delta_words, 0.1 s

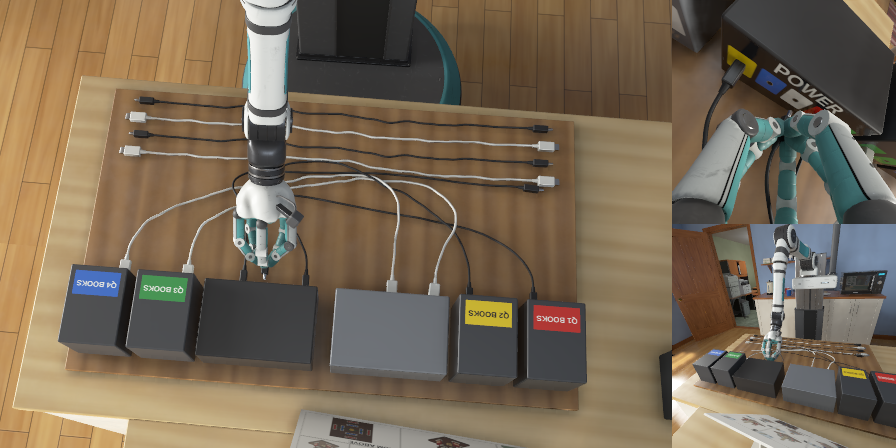R -119 1346 382, -5 69 -72, -93 24 29, 6, tips 0 -10 144, 9 -3 143, 5 7 143, -4 13 145, -12 -8 145. Base. Camera 1412, 0 95 31, 100 0 0

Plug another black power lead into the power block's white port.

R near 2 tipleft 1 close 6t500509495i488504492m493490492r506482489l515511489 B500500500
